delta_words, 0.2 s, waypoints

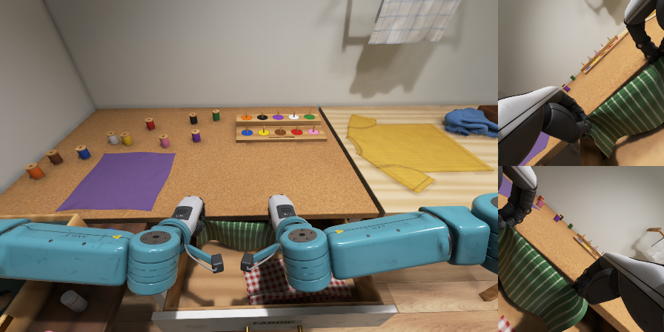R 62 451 322, -1 94 34, -2 -34 94, 0, tips 9 51 121, 22 49 125, 4 63 124. L -121 451 318, 0 94 34, 1 34 -94, 0, tips 21 -44 121, 20 -61 124, 6 -47 126. Base. Head 0 40. Camera 1259, 0 64 76, 100 0 0

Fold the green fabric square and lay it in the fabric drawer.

R right 1 down 9 away 1 tipaway 0t509521489i497482491m500492497 L left 1 down 9 away 1 tipaway 0t498480490i500515494m499510494 B500500500
